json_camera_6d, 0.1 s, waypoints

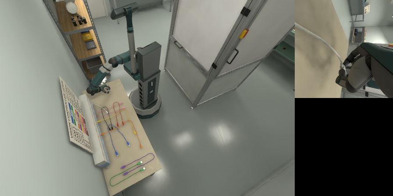R -423 -78 1529, 66 45 60, 14 -86 49, 2, tips 18 34 106, 18 58 108, 7 45 63. Base. Camera 1283, 1 -54 -84
{"arm": {"position": [-0.423, -0.078, 1.529], "rotation": [-0.737, 0.246, 0.630, 0.136, -0.859, 0.493], "gripper": 0.002, "thumb": [0.018, 0.034, 0.106], "index": [0.018, 0.058, 0.108], "middle": [0.007, 0.045, 0.063]}, "base": [0.000, 0.000, 0.000]}

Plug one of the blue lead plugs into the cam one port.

{"arm": {"position": [-0.423, -0.092, 1.508], "rotation": [-0.737, 0.244, 0.630, 0.134, -0.861, 0.491], "gripper": 0.000, "thumb": [0.018, 0.039, 0.104], "index": [0.020, 0.053, 0.105], "middle": [0.007, 0.045, 0.064]}, "base": [0.001, 0.000, 0.000]}
